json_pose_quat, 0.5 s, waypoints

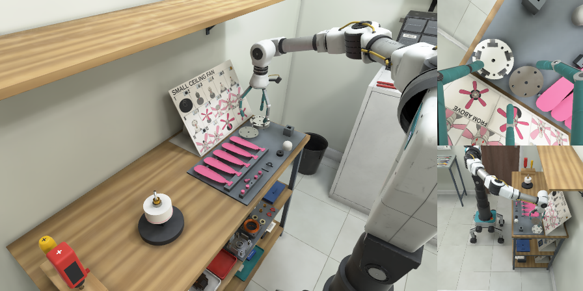R 600 -498 885, 0 1 -100, -12 99 1, 108, tips 0 -61 199, 52 30 199, -52 30 199. Base. Camera 95 470 1544, 47 -63 -61, -80 -60 0
{"arm": {"position": [0.600, -0.498, 0.885], "rotation": [0.001, 0.059, -0.998, -0.003], "gripper": 0.108, "thumb": [0.000, -0.061, 0.199], "index": [0.052, 0.030, 0.199], "middle": [-0.052, 0.030, 0.199]}, "base": [0.000, 0.000, 0.000]}

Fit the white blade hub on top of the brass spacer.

{"arm": {"position": [0.604, -0.545, 0.853], "rotation": [-0.002, 0.055, -0.999, 0.000]}}
